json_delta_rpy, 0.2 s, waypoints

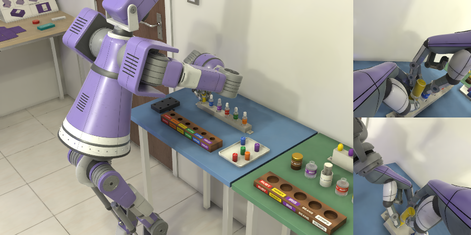R 503 63 908, 0 0 -100, 96 28 0, 7, tips 15 37 123, 24 65 126, 6 54 123, -10 42 56. L 504 71 869, -32 -79 -53, -92 38 0, 12, tips 15 -34 124, 24 -60 125, 7 -62 125, -10 -43 56. Base. Camera -742 -1316 1868, 53 68 -51, 78 -63 -3

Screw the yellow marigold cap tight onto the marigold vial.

{"right": {"position": {"x": 0.0, "y": -1.0, "z": 0.0}, "rotation": {"roll": 0.0, "pitch": 0.0, "yaw": -1.0}, "grip": 0.00, "thumb": {"thumb_x": 3.0, "thumb_y": 26.0, "thumb_z": -11.0}, "index": {"index_x": -3.0, "index_y": -21.0, "index_z": -7.0}, "middle": {"middle_x": 0.0, "middle_y": -6.4, "middle_z": -3.2}, "ring": {"ring_x": 0.0, "ring_y": 1.1, "ring_z": -0.5}}, "left": {"position": {"x": 0.0, "y": -0.3, "z": 0.2}, "rotation": {"roll": -0.1, "pitch": 0.0, "yaw": 0.0}, "grip": 0.01, "thumb": {"thumb_x": 3.6, "thumb_y": -32.2, "thumb_z": -15.0}, "index": {"index_x": -2.9, "index_y": 15.8, "index_z": -6.8}, "middle": {"middle_x": -1.7, "middle_y": 16.0, "middle_z": -7.9}, "ring": {"ring_x": 0.0, "ring_y": 0.0, "ring_z": -0.1}}, "base": {"forward": 0.1, "left": -0.1, "turn_left": 0.0}}
